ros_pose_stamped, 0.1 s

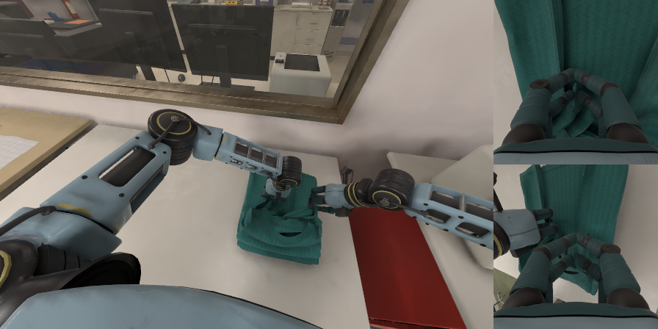R 428 -128 172, 21 44 -87, 6 -90 -44, 0, tips 19 -3 131, 19 5 132, -19 7 130, -19 -10 130. L 469 6 86, 20 13 -97, 7 -99 -12, 0, tips 18 3 130, 19 -6 132, -19 -8 129, -19 8 129. Base. Head 15 50. Camera 128 18 662, 62 17 -77, 26 -97 0
right_pose: {position: {x: 0.4278, y: -0.1277, z: 0.1719}, orientation: {x: -0.968, y: -0.004, z: -0.111, w: 0.226}}
right_gripper: {position: 0.0000}
right_thumb: {thumb_x: 0.0186, thumb_y: -0.0033, thumb_z: 0.1308}
right_index: {index_x: 0.0186, index_y: 0.0052, index_z: 0.1325}
right_middle: {middle_x: -0.0186, middle_y: 0.0071, middle_z: 0.1299}
right_ring: {ring_x: -0.0186, ring_y: -0.0096, ring_z: 0.1304}
left_pose: {position: {x: 0.4694, y: 0.0057, z: 0.0856}, orientation: {x: -0.993, y: -0.027, z: -0.101, w: 0.062}}
left_gripper: {position: 0.0000}
left_thumb: {thumb_x: 0.0179, thumb_y: 0.0027, thumb_z: 0.1300}
left_index: {index_x: 0.0186, index_y: -0.0059, index_z: 0.1318}
left_middle: {middle_x: -0.0186, middle_y: -0.0081, middle_z: 0.1292}
left_ring: {ring_x: -0.0186, ring_y: 0.0078, ring_z: 0.1291}
base: {forward: 0.0000, left: 0.0000, turn_left: 0.000}
head: {pan: 0.262, tilt: 0.873}

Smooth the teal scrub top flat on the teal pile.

right_pose: {position: {x: 0.4279, y: -0.1276, z: 0.1720}, orientation: {x: -0.968, y: -0.004, z: -0.111, w: 0.226}}
right_thumb: {thumb_x: 0.0186, thumb_y: 0.0284, thumb_z: 0.1056}
right_index: {index_x: 0.0186, index_y: -0.0413, index_z: 0.0869}
right_middle: {middle_x: -0.0186, middle_y: -0.0347, middle_z: 0.0922}
right_ring: {ring_x: -0.0186, ring_y: 0.0338, ring_z: 0.0931}
left_pose: {position: {x: 0.4717, y: -0.0005, z: 0.0950}, orientation: {x: -0.994, y: -0.007, z: -0.103, w: 0.039}}
left_thumb: {thumb_x: 0.0181, thumb_y: -0.0280, thumb_z: 0.1064}
left_index: {index_x: 0.0186, index_y: 0.0392, index_z: 0.0878}
left_middle: {middle_x: -0.0186, middle_y: 0.0316, middle_z: 0.0943}
left_ring: {ring_x: -0.0186, ring_y: -0.0320, ring_z: 0.0942}
base: {forward: -0.0003, left: 0.0000, turn_left: 0.000}
head: {pan: 0.260, tilt: 0.872}
